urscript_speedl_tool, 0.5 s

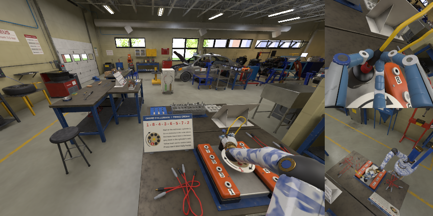R 494 569 631, 42 27 87, 91 -6 -42, 10, tips 0 -20 146, 9 6 143, -6 6 143. Base. Camera 752, 0 46 89, 100 0 0

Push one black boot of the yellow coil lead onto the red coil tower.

speedl(in_tool([0.000, 0.000, 0.001, 0.00, 0.01, 0.00]), a=5)
rq_move(242)
set_thumb([0.002, 0.008, -0.008])
set_index([-0.013, -0.008, -0.012])
set_middle([0.010, -0.010, -0.010])
set_base([0.000, 0.000, 0.000])
